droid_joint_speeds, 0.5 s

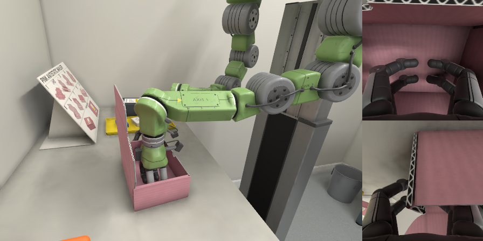R joints -19 -32 58 72 7 -76 -44, 536 -101 28, 59 -4 -81, 6 100 0, 7, tips 19 -13 129, 18 10 126, -18 10 130, -18 -14 129. L joints -18 2 63 23 34 -107 -41, 536 47 -3, 0 -1 -100, 6 100 -1, 15, tips 19 16 128, 18 -15 128, -18 -15 128, -18 15 128. Torso joints 765. Base. Camera 692 487 410, -44 -81 -39, -89 45 7

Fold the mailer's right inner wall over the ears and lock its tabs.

[-0.15, -0.22, -0.20, 0.34, -0.68, 0.62, 0.20, 0.92, -0.001, -0.002, 0.000, 0.000, 0.000, 0.000, 0.000, 0.002, 0.000, 0.000, 0.001, -0.001, 0.00, 0.00, 0.00, 0.00, 0.00, 0.00, 0.00, 0.84, 0.000, 0.000, 0.000, 0.000, 0.000, 0.000, 0.000, 0.000, 0.000, 0.000, 0.000, 0.000, 0.000, 0.000, 0.000, 0.000]
